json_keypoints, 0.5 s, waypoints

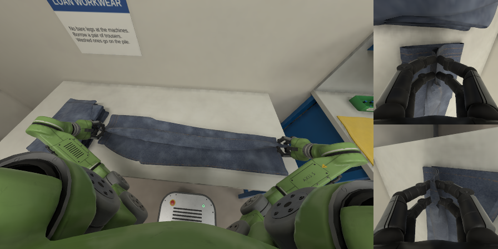R 413 -455 80, 52 0 -85, -85 0 -52, 0, tips 18 -12 145, 18 4 143, -18 6 143, -18 -10 145. L 426 516 81, 52 0 -85, 85 0 52, 0, tips 19 8 144, 18 -5 143, -18 -8 144, -18 8 144. Base. Camera 103 6 665, 56 5 -82, 9 -100 0
{"right": {"points": [349.9, -455.2, 182.7, 421.2, -454.8, 85.6, 404.1, -454.7, 75.1], "thumb": [18.1, -12.0, 144.9], "index": [18.4, 3.8, 142.7], "middle": [-18.4, 6.2, 143.0], "ring": [-18.4, -9.6, 144.9]}, "left": {"points": [363.5, 516.2, 183.1, 434.6, 516.4, 85.9, 417.5, 516.5, 75.5], "thumb": [18.7, 8.0, 144.1], "index": [18.4, -4.8, 143.3], "middle": [-18.4, -7.6, 144.2], "ring": [-18.4, 8.4, 144.4]}, "base": [0.0, 0.0, 0.000]}

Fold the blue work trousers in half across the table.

{"right": {"points": [312.1, -454.9, 150.9, 384.2, -455.0, 54.5, 367.2, -455.0, 43.9], "thumb": [18.8, 10.0, 132.9], "index": [18.4, -21.7, 126.5], "middle": [-18.4, -20.6, 126.7], "ring": [-18.4, 21.7, 125.7]}, "left": {"points": [349.3, 517.7, 151.7, 421.0, 518.0, 55.0, 404.0, 518.1, 44.4], "thumb": [18.4, -11.8, 132.6], "index": [18.4, 21.4, 126.7], "middle": [-18.4, 22.1, 125.9], "ring": [-18.4, -22.0, 125.7]}, "base": [0.1, 0.0, 0.000]}
